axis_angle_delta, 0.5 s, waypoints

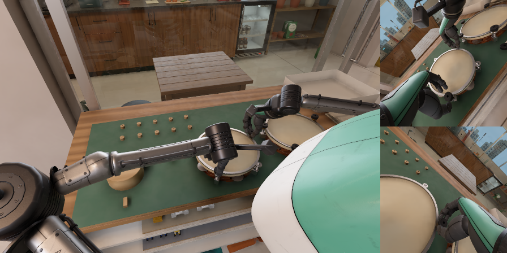R 606 -117 82, 0 0 -100, 100 10 0, 15, tips 16 32 124, 24 61 125, 6 64 125, -10 41 57, -21 41 52. L 468 55 100, -1 0 -100, -96 28 1, 32, tips 15 -23 124, 24 -70 125, 6 -70 125, -10 -40 65, -22 -40 58. Base. Camera 112 214 569, 75 -16 -64, -22 -98 -1

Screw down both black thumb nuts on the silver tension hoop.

right position: 0.1 -0.1 -0.2; rotation: -0.02 0.00 -1.00 28.6; gripper: 0.1; thumb: 0.2 2.0 -0.8; index: -0.2 -1.0 -0.3; middle: 0.0 -1.3 -0.4; ring: -0.1 0.3 -0.2; little: 0.0 0.1 -0.2
left position: 0.0 -0.1 0.0; rotation: 0.02 -0.02 1.00 28.3; gripper: 3.2; thumb: 0.1 0.0 0.0; index: 0.0 0.1 0.0; middle: 0.0 0.0 0.0; ring: 0.0 0.0 0.0; little: 0.1 0.1 0.1
base: 0.0 0.0 0.0
